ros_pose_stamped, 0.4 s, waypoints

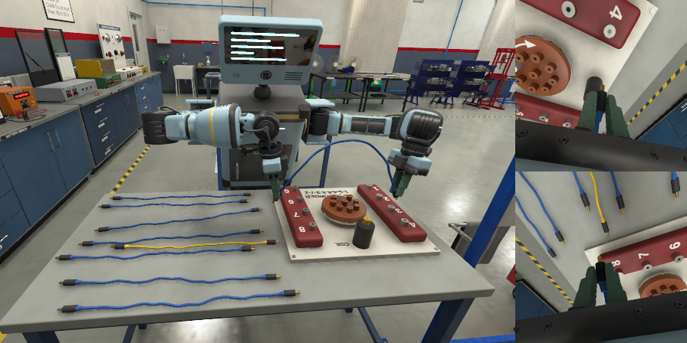R 465 6 209, 6 17 -98, -99 13 -4, 15. L 467 388 208, 10 -17 -98, 98 21 6, 14. Base. Camera 1122 -127 604, -89 10 -44, 10 99 3
right_pose: {position: {x: 0.4651, y: 0.0061, z: 0.2089}, orientation: {x: -0.658, y: 0.748, z: 0.044, w: 0.081}}
right_gripper: {position: 0.0145}
left_pose: {position: {x: 0.4673, y: 0.3883, z: 0.2076}, orientation: {x: 0.627, y: 0.773, z: -0.036, w: 0.093}}
left_gripper: {position: 0.0143}
base: {forward: 0.0000, left: 0.0000, turn_left: 0.000}

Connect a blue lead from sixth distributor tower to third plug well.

right_pose: {position: {x: 0.3953, y: 0.1485, z: 0.2337}, orientation: {x: -0.631, y: 0.739, z: 0.146, w: 0.186}}
right_gripper: {position: 0.0000}
left_pose: {position: {x: 0.3967, y: 0.4679, z: 0.2314}, orientation: {x: 0.591, y: 0.770, z: -0.132, w: 0.200}}
left_gripper: {position: 0.0000}
base: {forward: 0.0002, left: 0.0000, turn_left: 0.000}
